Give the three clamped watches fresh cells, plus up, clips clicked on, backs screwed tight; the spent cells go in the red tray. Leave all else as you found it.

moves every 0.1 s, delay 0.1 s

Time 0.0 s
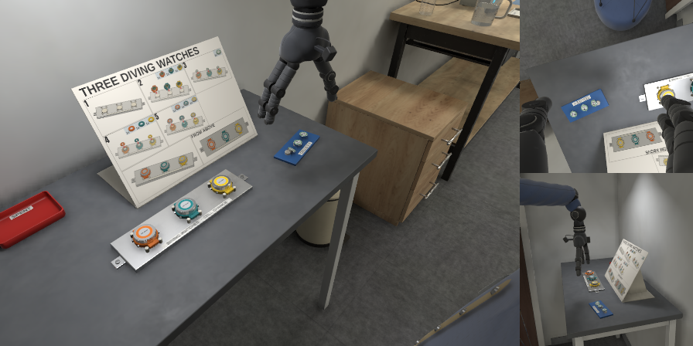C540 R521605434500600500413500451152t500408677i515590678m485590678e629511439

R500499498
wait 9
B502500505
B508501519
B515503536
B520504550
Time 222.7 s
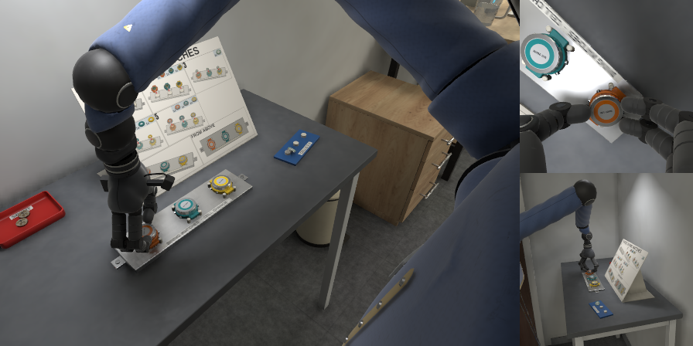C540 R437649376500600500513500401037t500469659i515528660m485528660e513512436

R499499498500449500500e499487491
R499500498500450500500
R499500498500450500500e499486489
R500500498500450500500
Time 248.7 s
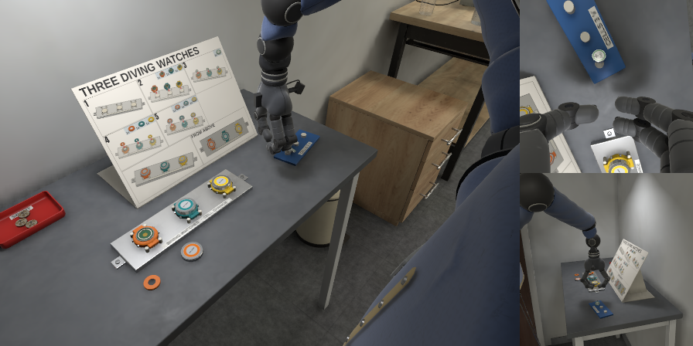C540 R510640446499600499549500413019t500479659i515520660m485520660e614519466

R522506518501489499500
R515510512501489499500
R511515508501490500500
R507516504501492500500
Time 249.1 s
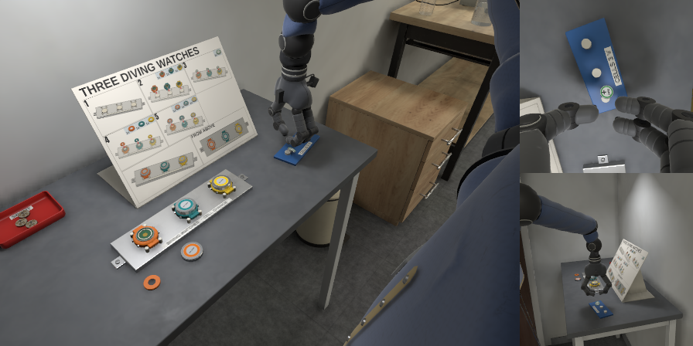C540 R519644454500600499562500422019t500479659i515520660m485520660e622525466

R503513501501494500500
R500506499
R500500498501499500500
R500498498
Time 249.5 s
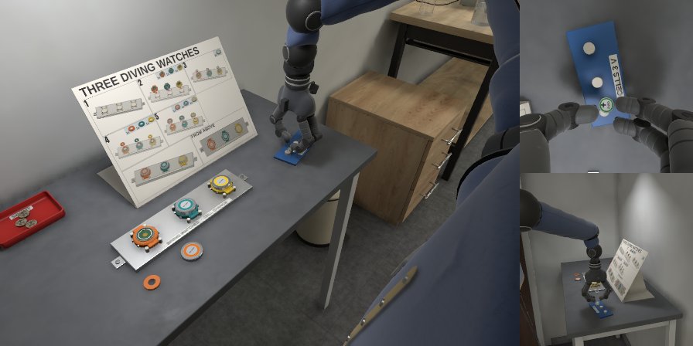C540 R521649455500600500568500426019t500479659i515520660m485520660e622527467

hold
hold
hold
R499498499
hold
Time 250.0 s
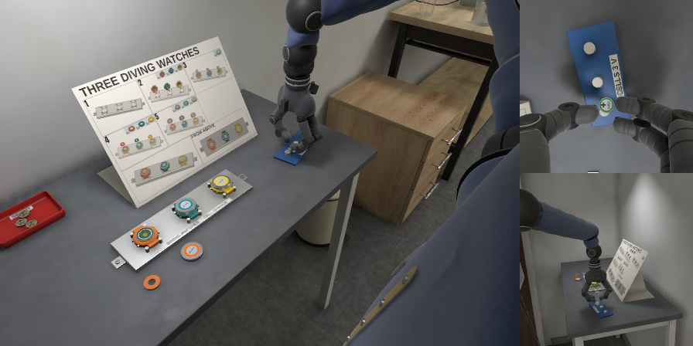C540 R520649455500600500568500427019t500479659i515520660m485520660e622527467

hold
R500498499
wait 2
R499499492500503500500e497497499
R497499485500505500500e494497500
R496502480500506500500e492499501
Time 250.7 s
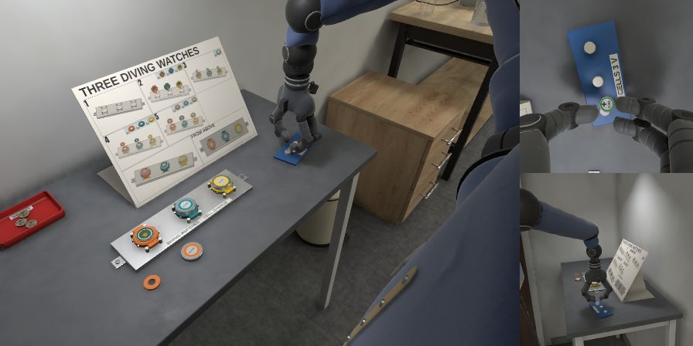C540 R520649453500600500566500425019t500479659i515520660m485520660e620525467

R497507481500505500500e492504503
R498509487500503500500e496511505
R500509495e502517506
R503506500e508518505
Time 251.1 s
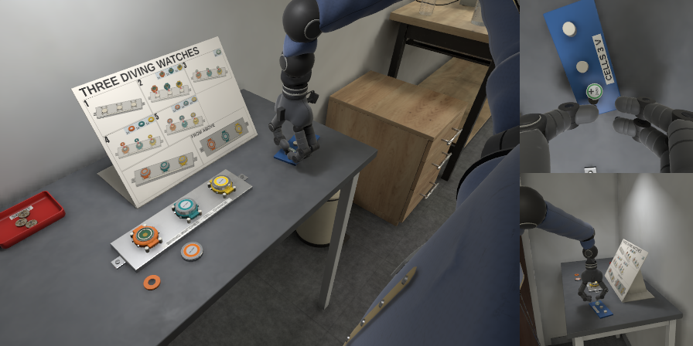C540 R519652447500600501561501421019t500479659i515520660m485520660e617528468

R505501501e510515503
R505498501
R505498501
R505498502
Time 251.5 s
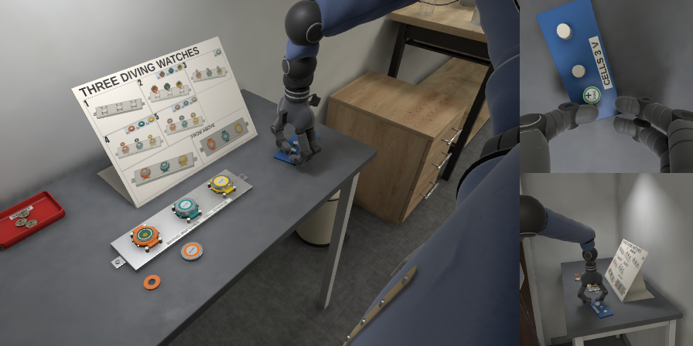C540 R521653448500600500561500421019t500479659i515520660m485520660e621531469

R504498502
R502495501
R501492502
R500492508
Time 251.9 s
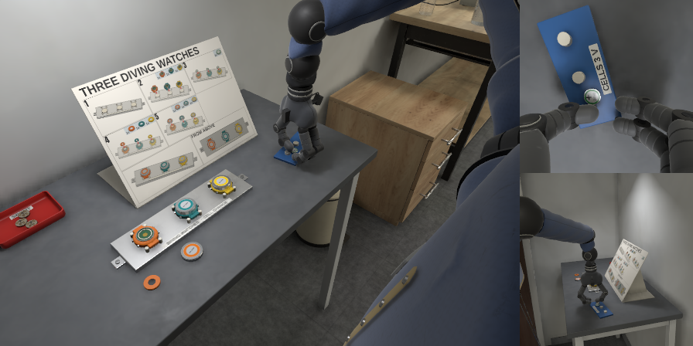C540 R522652449500600500561500421019t500479659i515520660m485520660e623532469

R500495514
R500498514
R500499511
R500498505
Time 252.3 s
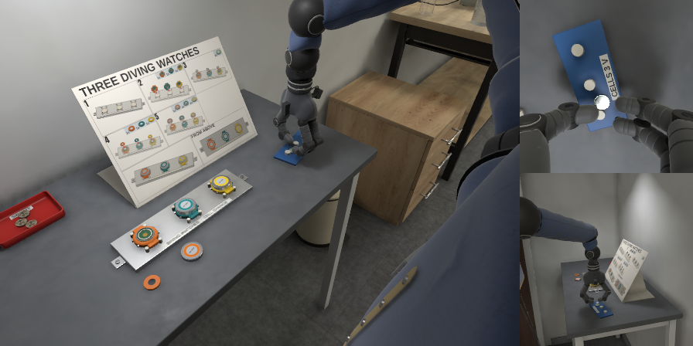C540 R522651455500600500561500421019t500479659i515520660m485520660e624533468

R500498500
hold
hold
R500504499500495500500t500498500i500501500m500502500
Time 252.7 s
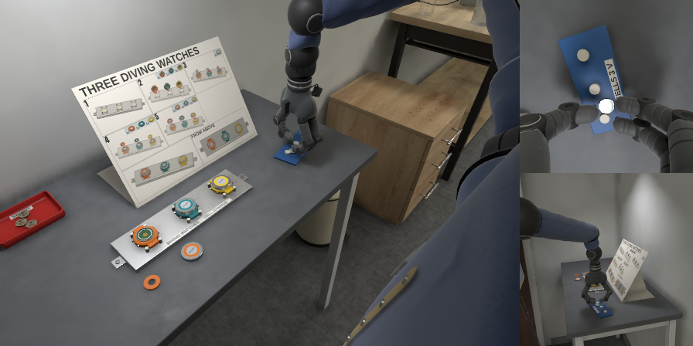C540 R522651456500600500561500421019t500479659i515520660m485520660e624533468

R499509499500490500500
R499509499500492500500
R500506499
hold
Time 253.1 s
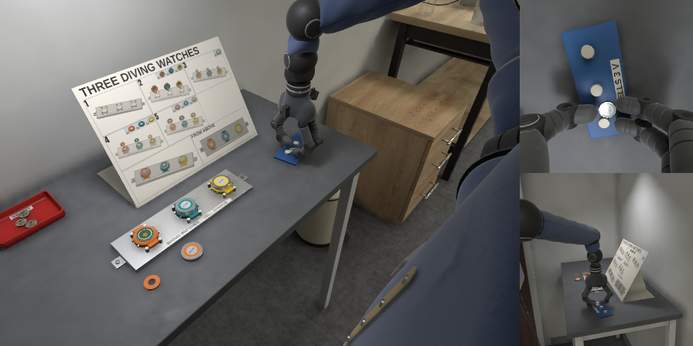C540 R522655456500600500569500428022t500477659i515521660m485522660e623534469

hold
hold
Rt500506500i500495500m500495500
hold
R500499499m500495500
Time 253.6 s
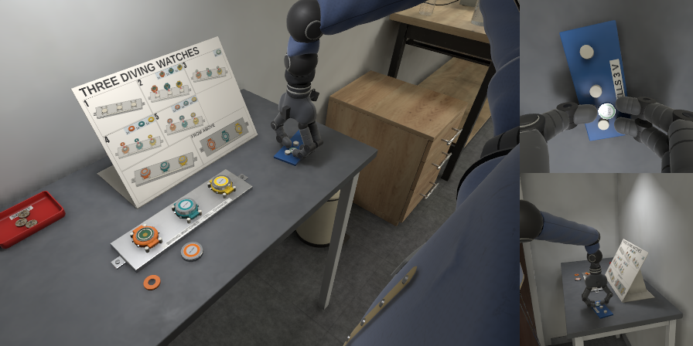C540 R522655456500600500569500427018t500479659i515519660m485520660e624534469

Rt500504500i500495500m500495500
Rt500499499i500499500m500499500
Rt500501498i500499499m500498499
Rt500503497i500498498m500497498
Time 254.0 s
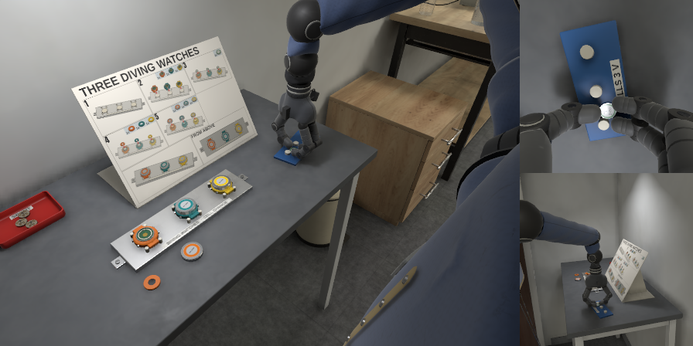C540 R522655456500600500569500427013t500481659i515516660m485517661e624534469

Rt500504497
Rm500497498
Rt500505498i500496499m500495498
hold
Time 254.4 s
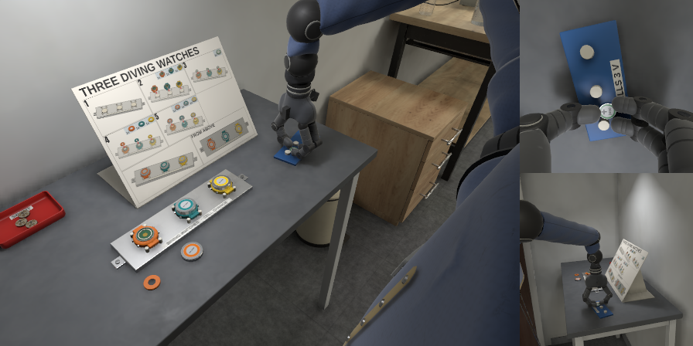C540 R522655456500600500569500427013t500481658i515516660m485517660e624534469

hold
R500496498e501497499
R500492498
R500486498500502500500
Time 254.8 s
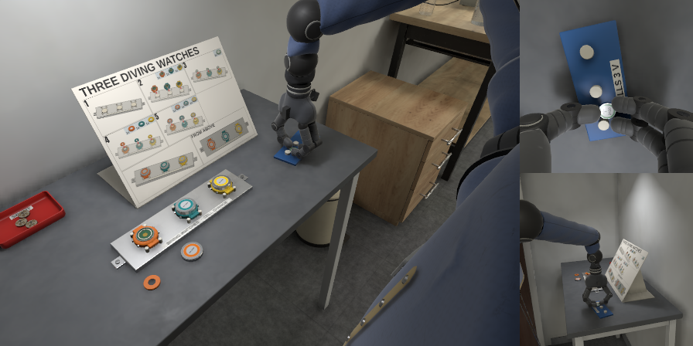C540 R522654456500600500569500427013t500481659i515516660m485517661e624533469

R499481498500505500500
R498476497500509500500
R496474495500512500500
R491476490500514500500
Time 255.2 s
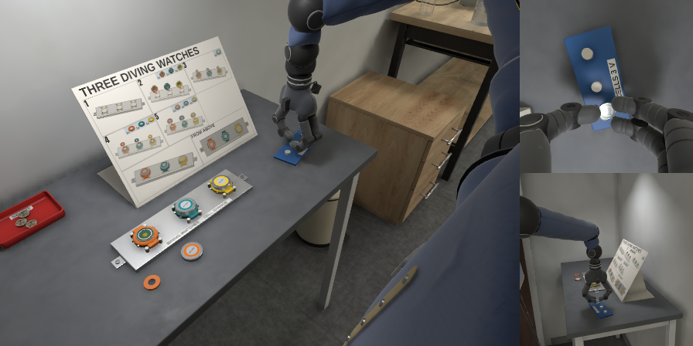C540 R521646456499600500561500421012t500481659i515516660m485517661e625530468

R486482485500515499500e484485498
R479489479500515499500
R474493475500514500500
R468497468500514500500
